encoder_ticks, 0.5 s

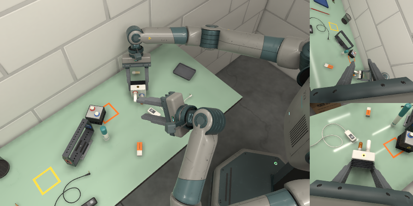R joints 70 27 -55 55 -95 96 -80, 752 -214 30, -10 40 -91, 97 24 0, 70. L joints 70 27 -43 130 -137 100 120, 649 72 322, 79 -33 -51, 33 -48 81, 51. Torso joints 629. Base. Camera 508 538 1099, 12 -53 -84, -98 -19 -1
2845,2351,1427,2676,962,3139,1137,70,2850,2355,1562,3522,489,3185,3417,51,629,0,0,2048

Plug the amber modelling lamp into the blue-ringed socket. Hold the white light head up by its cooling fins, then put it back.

2838,2350,1426,2671,960,3130,1131,60,2850,2356,1562,3522,488,3184,3417,51,629,0,0,2048
